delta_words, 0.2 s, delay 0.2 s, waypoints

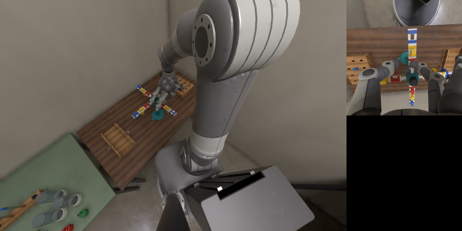R -28 582 472, -3 100 -6, -73 -6 -69, 27, tips 0 -26 175, 30 124 157, 0 25 178, -30 125 157. Base. Camera 869, 0 86 50, 100 0 0

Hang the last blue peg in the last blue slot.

R right 19 down 1 away 58 tipaway 1 cw 11 tipright 1 close 1t500500500i500501500m500500500r500499501 B500500500
